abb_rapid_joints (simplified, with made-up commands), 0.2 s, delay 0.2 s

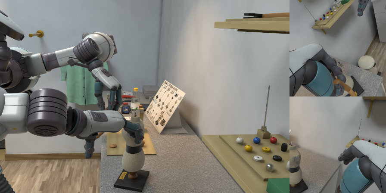R joints -16 98 40 98 140 -44 -22, 679 -447 323, 9 52 -85, 88 35 31, 119, tips 21 -14 152, 30 130 154, 6 130 155. L joints 128 23 -89 116 72 -79 75, 603 -137 327, 0 -1 -100, -93 36 0, 9, tips 21 -39 153, 34 -67 155, 9 -70 154. Torso joints 494. Base. Camera 804 -1164 660, -5 97 -25, 100 7 5
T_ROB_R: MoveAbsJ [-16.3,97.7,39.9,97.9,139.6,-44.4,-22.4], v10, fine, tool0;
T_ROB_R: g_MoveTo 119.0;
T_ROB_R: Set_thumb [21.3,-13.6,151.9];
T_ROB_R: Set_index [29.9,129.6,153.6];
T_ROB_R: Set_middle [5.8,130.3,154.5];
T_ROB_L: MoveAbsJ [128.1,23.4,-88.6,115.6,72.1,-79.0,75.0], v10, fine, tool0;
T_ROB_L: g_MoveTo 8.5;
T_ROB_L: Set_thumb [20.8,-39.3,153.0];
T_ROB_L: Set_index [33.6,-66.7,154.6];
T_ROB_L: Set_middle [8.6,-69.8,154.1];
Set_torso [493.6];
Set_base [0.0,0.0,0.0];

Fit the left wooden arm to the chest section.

T_ROB_R: MoveAbsJ [-16.4,97.8,39.8,98.0,139.7,-44.1,-22.4], v10, fine, tool0;
T_ROB_R: Set_thumb [21.2,-13.5,151.9];
T_ROB_R: Set_index [30.0,129.5,153.6];
T_ROB_R: Set_middle [5.7,130.2,154.5];
T_ROB_L: MoveAbsJ [126.9,16.2,-88.4,104.9,72.2,-75.7,68.7], v300, fine, tool0;
T_ROB_L: g_MoveTo 0.0;
T_ROB_L: Set_thumb [21.3,-50.0,150.2];
T_ROB_L: Set_index [32.1,-60.7,152.4];
T_ROB_L: Set_middle [8.4,-64.7,151.9];
